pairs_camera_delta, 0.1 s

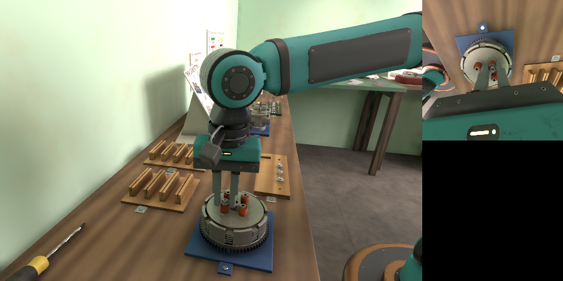R 26 110 466, -1 92 39, -99 -6 10, 17. Camera 371, 1 -92 -39

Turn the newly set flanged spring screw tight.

position x=+0 y=+0 z=+0 rotation rx=-0.3 ry=+31.3 rz=+13.3 grip=-17
